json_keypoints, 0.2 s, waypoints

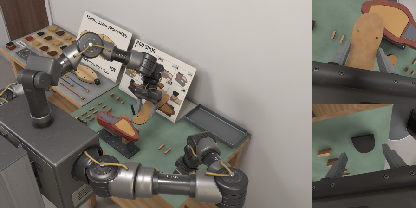R 409 -311 873, 0 31 -95, -100 0 0, 82. L 530 -20 983, -33 -6 -94, -18 98 0, 60. Camera -370 -816 2063, 59 48 -65, 64 -77 1
{"right": {"points": [409.2, -348.0, 987.5, 460.2, -311.3, 873.2, 358.2, -311.3, 873.2]}, "left": {"points": [569.6, -13.1, 1095.9, 523.0, 18.9, 982.7, 537.5, -59.6, 982.7]}}

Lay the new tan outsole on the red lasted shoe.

{"right": {"points": [409.4, -347.2, 987.8, 460.4, -310.6, 873.5, 358.4, -310.6, 873.5]}, "left": {"points": [556.9, 4.9, 1099.0, 532.1, 52.0, 985.8, 507.9, -14.0, 985.5]}}
